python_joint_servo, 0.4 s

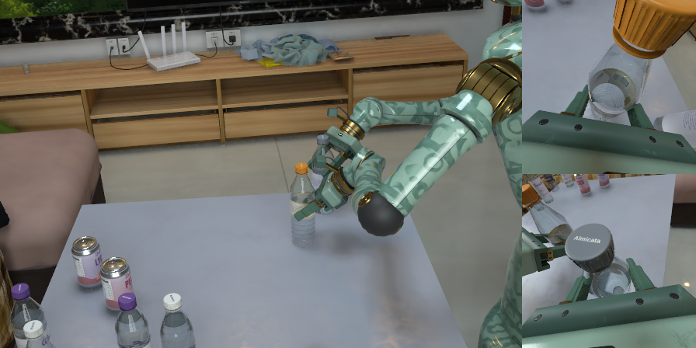R joints 70 -3 -51 68 -141 56 -46, 670 158 144, 27 76 -59, 94 -33 0, 61. L joints 52 50 -57 117 24 -98 -63, 612 308 111, 70 34 -63, 42 -91 -1, 60. Torso joints 28. Camera -310 1484 991, 59 -66 -46, -76 -65 -5
right.servo_j([1.214, -0.046, -0.886, 1.185, -2.462, 0.981, -0.802])
right.gripper.move(0.061)
left.servo_j([0.902, 0.873, -1.002, 2.044, 0.418, -1.702, -1.101])
left.gripper.move(0.060)
torso.move(0.028)

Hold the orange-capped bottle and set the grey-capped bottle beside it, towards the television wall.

right.servo_j([1.246, -0.131, -0.857, 1.171, -2.627, 0.990, -0.635])
right.gripper.move(0.055)
left.servo_j([0.902, 0.873, -1.003, 2.044, 0.417, -1.701, -1.100])
left.gripper.move(0.057)
